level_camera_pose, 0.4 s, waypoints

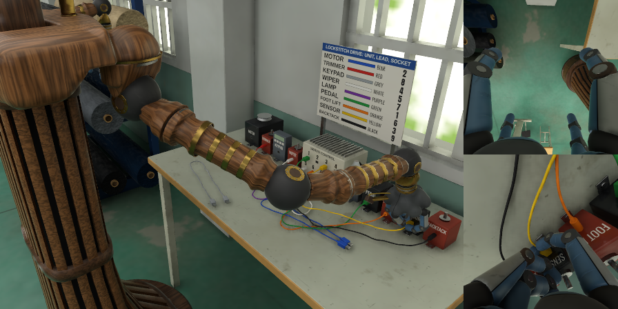R 561 801 1043, 27 94 19, 77 -33 54, 0, tips 0 33 124, 10 -9 163, -1 -29 69, -9 -8 163. L -581 477 1859, 0 100 0, 99 0 -14, 195, tips 0 110 179, 110 0 179, 0 -110 179, -110 0 179. Base. Camera 1640, -1 45 89, 100 2 0
R640700511527594519577467554000t500500500i500500500m500500500r500500500 L355619715500600500599500486195t500500500i500500500m500500500r500500500 B500500500

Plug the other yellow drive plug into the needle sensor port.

R642700512528594520577466554000t500501499i489507492m501503491r511506492
